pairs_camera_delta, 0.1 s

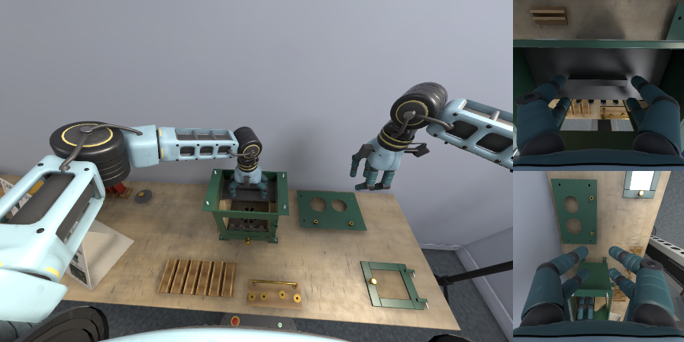R 291 24 502, 0 64 77, -2 77 -64, 27, tips 19 -21 131, 19 22 131, -19 22 131, -19 -22 131. L -27 69 653, 0 64 77, 100 5 -4, 89, tips 18 52 131, 19 -53 131, -19 -52 131, -19 52 131. Base. Camera 784, 0 -64 -77

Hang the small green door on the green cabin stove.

R: position x=-1 y=+11 z=+15 rotation rx=-0.1 ry=-9.7 rz=-11.5 grip=+1 thumb thumb_x=+0 thumb_y=+0 thumb_z=+0 index index_x=+0 index_y=-1 index_z=+0 middle middle_x=+0 middle_y=-1 middle_z=+0 ring ring_x=+0 ring_y=+0 ring_z=+0 | L: position x=+0 y=-19 z=-22 grip=-1 thumb thumb_x=+0 thumb_y=+0 thumb_z=+0 index index_x=+0 index_y=+0 index_z=+0 middle middle_x=+0 middle_y=+0 middle_z=+0 ring ring_x=+0 ring_y=+0 ring_z=+0
